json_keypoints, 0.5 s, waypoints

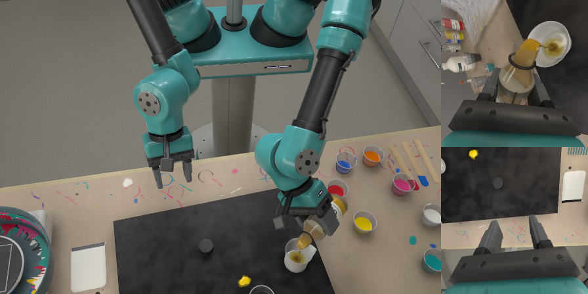R 659 -209 199, 38 3 -93, 21 -98 5, 52. L 767 99 129, 52 46 -72, -45 -56 -69, 50. Camera 1159 -149 957, -60 5 -80, 9 100 0
{"right": {"points": [613.9, -212.8, 310.5, 651.8, -174.2, 197.6, 666.6, -244.2, 201.3]}, "left": {"points": [704.2, 43.5, 214.7, 751.3, 79.2, 104.5, 782.8, 118.7, 153.0]}}

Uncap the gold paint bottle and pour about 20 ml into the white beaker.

{"right": {"points": [614.5, -212.5, 311.3, 652.0, -173.9, 198.2, 666.9, -243.9, 201.9]}, "left": {"points": [703.5, 43.5, 215.9, 752.0, 81.1, 108.0, 780.5, 116.9, 152.0]}}
